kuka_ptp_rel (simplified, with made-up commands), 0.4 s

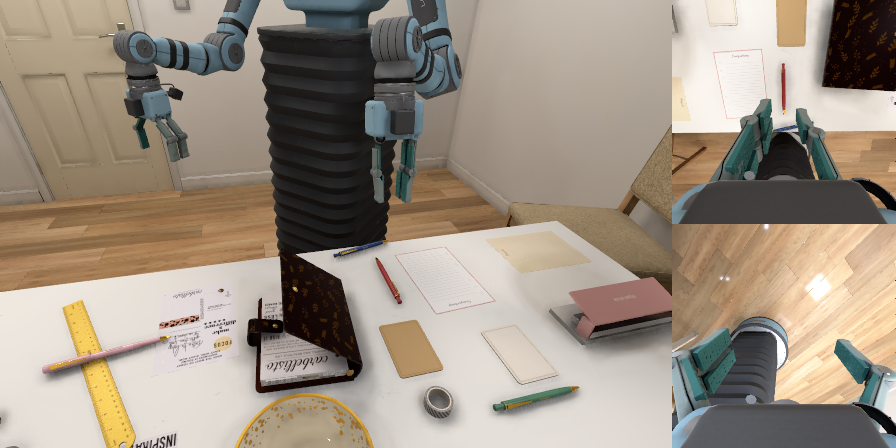R joints 31 0 73 0 -104 0, 454 -212 892, 0 0 -100, 0 -100 0, 120. L joints 18 25 96 18 -107 45, 410 367 935, 14 13 -98, 70 -71 0, 31. Torso joints 460. Camera 931 571 1212, -72 -44 -53, -53 85 1

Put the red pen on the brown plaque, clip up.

R: PTP_REL {A1 -0.31, A2 0.04, A3 -0.57, A4 0.04, A5 0.89, A6 -0.01}
R: GRIP(120.0)
L: PTP_REL {A1 -0.36, A2 -0.20, A3 -0.39, A4 -0.26, A5 0.74, A6 -0.10}
SET_torso({t1 -37.5})
